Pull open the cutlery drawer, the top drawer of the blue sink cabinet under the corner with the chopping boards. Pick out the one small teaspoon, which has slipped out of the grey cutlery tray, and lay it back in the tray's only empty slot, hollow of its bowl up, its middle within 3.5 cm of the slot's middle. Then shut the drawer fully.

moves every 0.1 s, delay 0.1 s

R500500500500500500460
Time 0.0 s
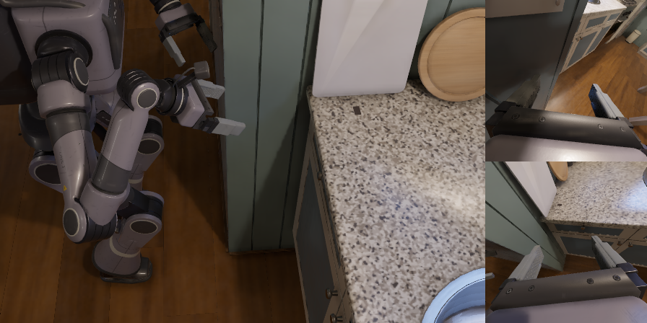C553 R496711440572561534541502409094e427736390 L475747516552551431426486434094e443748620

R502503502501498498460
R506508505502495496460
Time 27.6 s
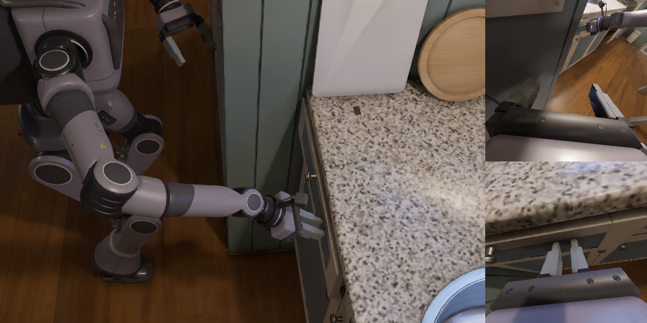C553 R547777409578562507509500400021e443706388 L475747516552551431426486434094e443748620

R513500501
R510500500
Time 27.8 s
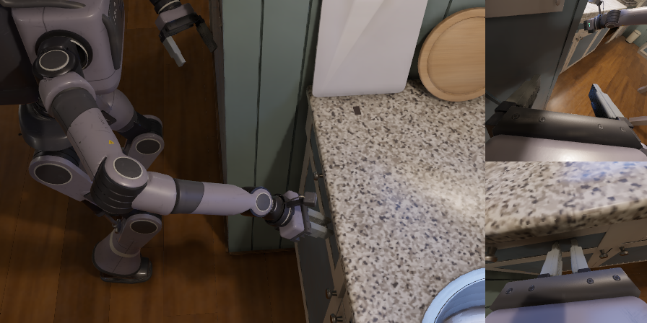C553 R551777409578562507509500400021e447706391 L475747516552551431426486434094e443748620

R508500500
hold
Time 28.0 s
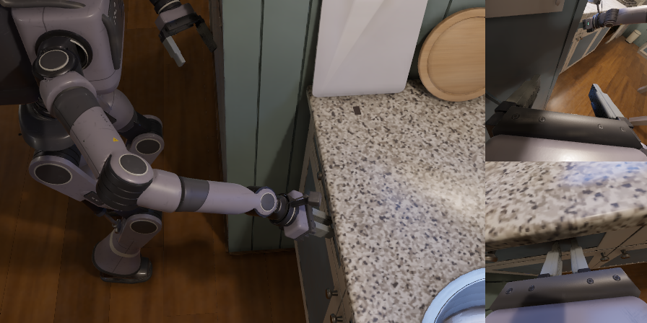C553 R553777409578562507509500400021e449706392 L475747516552551431426486434094e443748620

hold
hold
R493500499500499499540
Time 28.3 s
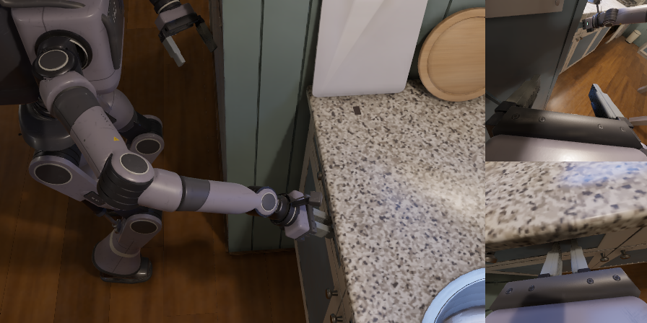C553 R553777409578562507509500400021e450706392 L475747516552551431426486434094e443748620

R483499498500499499540
R471492497500500500540
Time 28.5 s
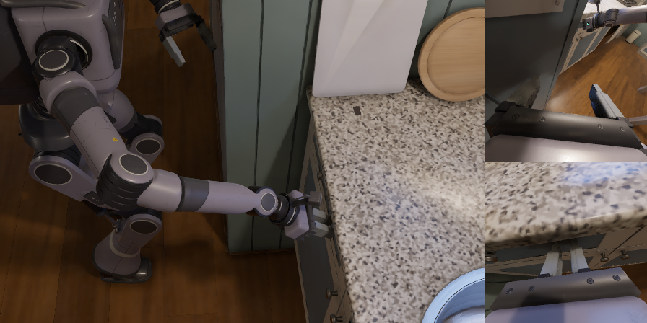C553 R551777409578562508510500400021e446706390 L475747516552551431426486434094e443748620

R466483498500500500540
R466478497500500500534
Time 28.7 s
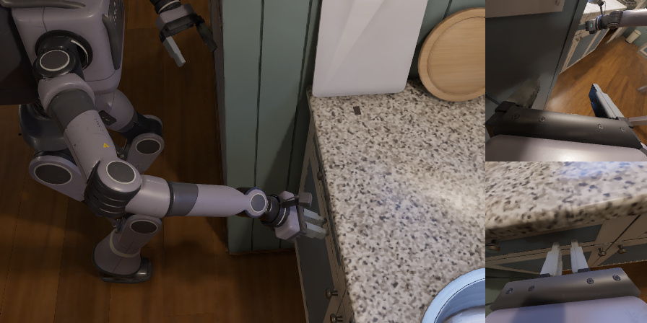C553 R544774409578562507510500400047e438706386 L475747516552551431426486434094e443748620

R470477497
R477482499
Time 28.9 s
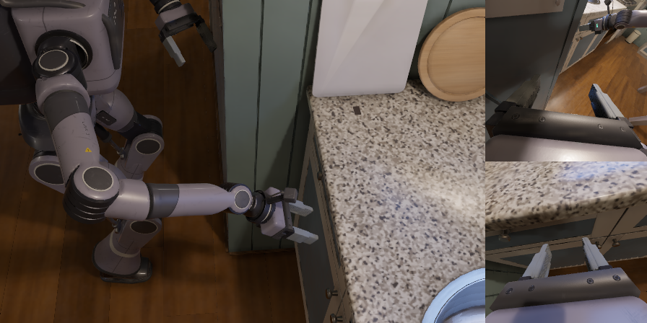C553 R537769408579561507509499400061e429705383 L475747516552551431426486434094e443748620

R485488500
R492494500
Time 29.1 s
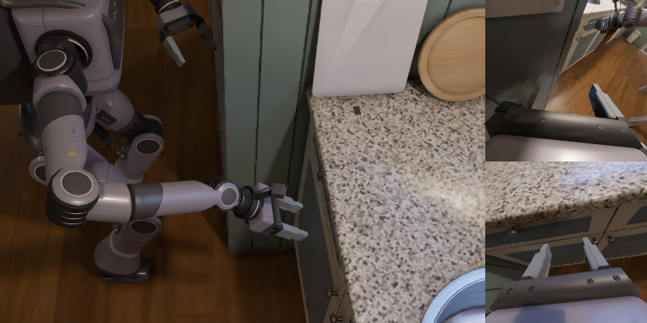C553 R532765408579561507510499400066e425705382 L475747516552551431426486434094e443748620

hold
hold
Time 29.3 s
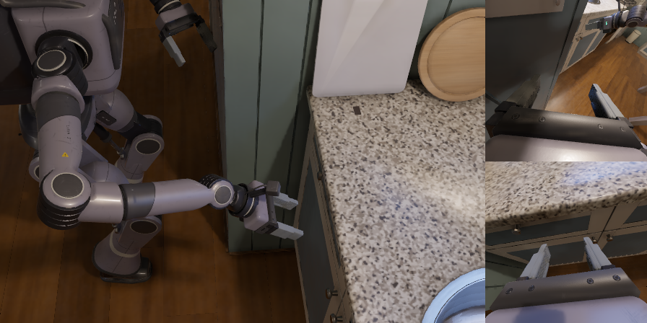C553 R531764408579561507510499400066e424705382 L475747516552551431426486434094e443748620

hold
hold
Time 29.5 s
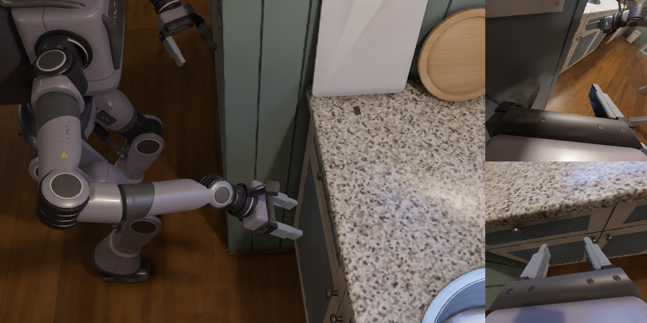C553 R531764408579562507510500400066e424705382 L475747516552551431426486434094e443748620

hold
hold
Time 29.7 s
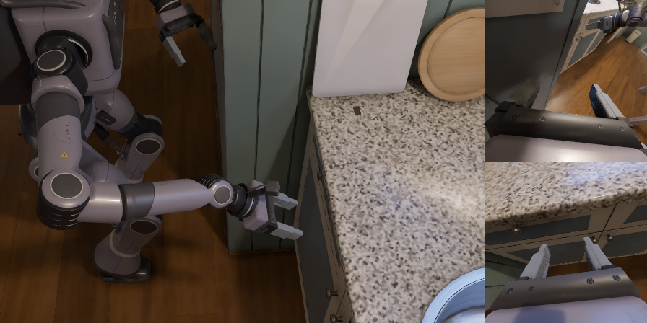C553 R531764408578562507510500400066e424705382 L475747516552551431426486434094e443748620

hold
hold
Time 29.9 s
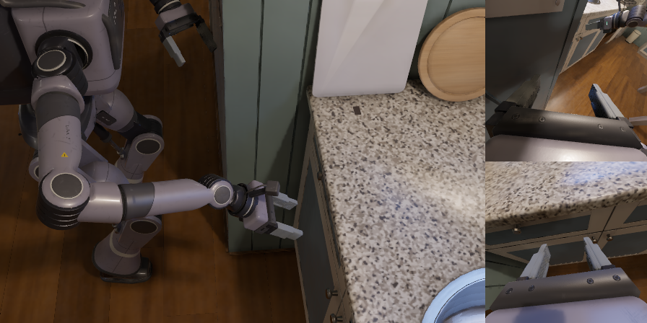C553 R531764408578562507510500400066e424705382 L475747516552551431426486434094e443748620

hold
hold
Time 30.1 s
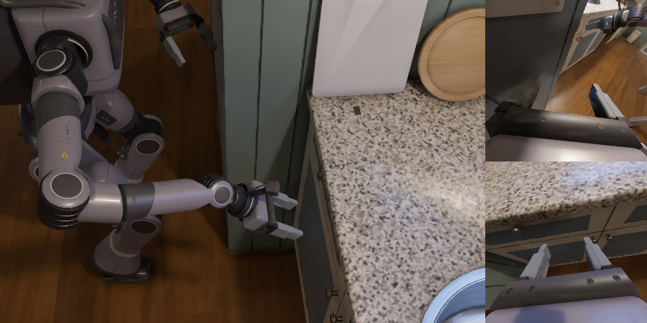C553 R531764408578562507510500400066e424705382 L475747516552551431426486434094e443748620

done
